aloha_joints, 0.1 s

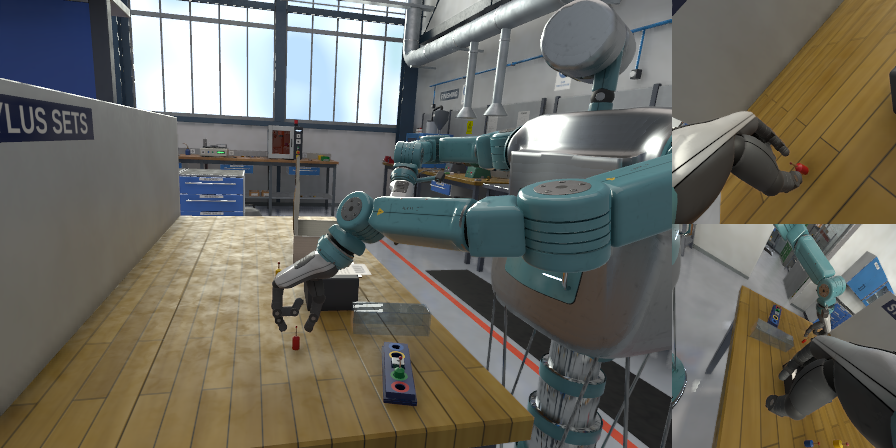R joints 80 83 -80 140 84 -51 2, 340 -226 138, 0 1 -100, 58 81 0, 16, tips 15 25 124, 15 69 126, 6 43 74. L joints 80 11 -88 67 46 -60 57, 618 21 48, 0 0 -100, -99 17 0, 16, tips 15 -25 124, 15 -69 126, 7 -43 74. Torso joints 359. Base. Camera 699 646 365, -22 -95 -21, -98 21 5
[1.398, 0.187, -1.538, 1.171, 0.804, -1.051, 0.998, 0.16, 0.015, -0.025, 0.124, 0.015, -0.069, 0.126, 0.007, -0.043, 0.074, 1.390, 1.453, -1.401, 2.437, 1.458, -0.884, 0.042, 0.17, 0.015, 0.025, 0.124, 0.015, 0.069, 0.126, 0.006, 0.043, 0.074, 0.359, 0.000, 0.000, 0.000]

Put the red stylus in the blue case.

[1.372, 0.178, -1.548, 1.144, 0.784, -1.020, 1.003, 0.16, 0.015, -0.025, 0.124, 0.015, -0.069, 0.126, 0.007, -0.043, 0.074, 1.390, 1.453, -1.401, 2.438, 1.457, -0.884, 0.043, 0.17, 0.015, 0.025, 0.125, 0.015, 0.068, 0.125, 0.006, 0.043, 0.074, 0.358, 0.000, 0.000, 0.000]
